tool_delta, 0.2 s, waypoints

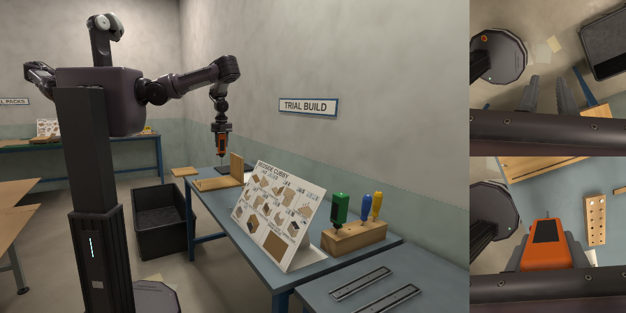R -73 257 1289, -1 100 -1, 98 1 22, 42. L -793 192 1468, 0 100 0, 10 0 99, 22. Base. Camera 556, 0 24 97, 100 0 0

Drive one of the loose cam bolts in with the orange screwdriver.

R552448499500501476490 L500500500501500500500 B500500500
